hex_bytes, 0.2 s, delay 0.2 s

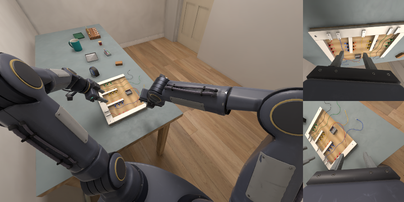R -17 498 410, -22 87 45, 94 31 -13, 60. L -274 524 476, 35 87 35, -44 -18 88, 60. Camera 630, 0 77 64, 100 0 0

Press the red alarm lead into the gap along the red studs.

done
